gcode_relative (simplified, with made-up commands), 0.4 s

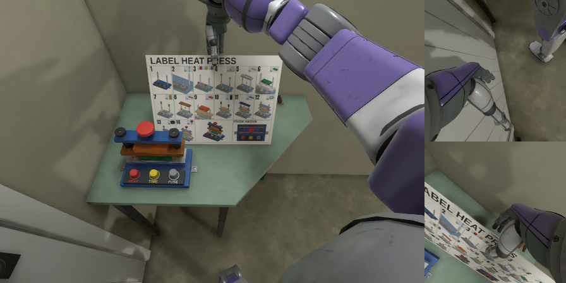R 599 -269 1048, -43 16 -89, 84 -31 -45, 46, tips 15 16 124, 21 77 125, 4 77 125, -13 78 121. L -34 331 488, -62 17 -77, -78 -7 62, 96, tips 15 12 123, 21 -106 124, 4 -106 125, -13 -107 122. Base. Head -25 55. Camera 96 -30 1400, 52 -24 -82, -42 -91 0

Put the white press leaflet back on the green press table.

T1 G91 G1 X7.7 Y-3.8 Z21.2 A0.0 B0.0 C0.0 S45.6
